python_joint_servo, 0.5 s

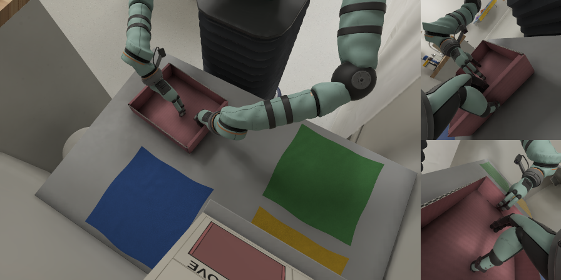R joints 24 21 -30 92 76 -81 -19, 419 -67 814, 1 2 -100, 26 97 2, 76, tips 13 -4 104, 18 84 105, 3 84 105. L joints 49 37 -62 81 109 -65 -43, 436 80 825, 1 0 -100, 13 99 0, 11, tips 14 -33 103, 19 -56 104, 4 -56 103. Torso joints 315. Base. Camera 718 282 1598, -30 -21 -93, -51 86 -3
right.servo_j([0.415, 0.373, -0.528, 1.608, 1.333, -1.413, -0.326])
right.gripper.move(0.076)
right.move_thumb(0.013, -0.004, 0.104)
right.move_index(0.018, 0.084, 0.105)
right.move_middle(0.003, 0.084, 0.105)
left.servo_j([0.849, 0.652, -1.075, 1.420, 1.894, -1.141, -0.744])
left.gripper.move(0.011)
left.move_thumb(0.014, -0.033, 0.103)
left.move_index(0.019, -0.056, 0.104)
left.move_middle(0.004, -0.056, 0.103)
torso.move(0.315)
base.move(0.000, 0.000, 0.000)

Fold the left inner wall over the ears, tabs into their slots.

right.servo_j([0.418, 0.368, -0.533, 1.590, 1.326, -1.413, -0.327])
right.gripper.move(0.074)
right.move_thumb(0.014, -0.001, 0.105)
right.move_middle(0.002, 0.088, 0.106)
left.servo_j([0.851, 0.646, -1.076, 1.417, 1.895, -1.140, -0.743])
left.gripper.move(0.000)
left.move_thumb(0.019, -0.062, 0.086)
left.move_index(0.017, -0.040, 0.098)
left.move_middle(0.004, -0.051, 0.101)
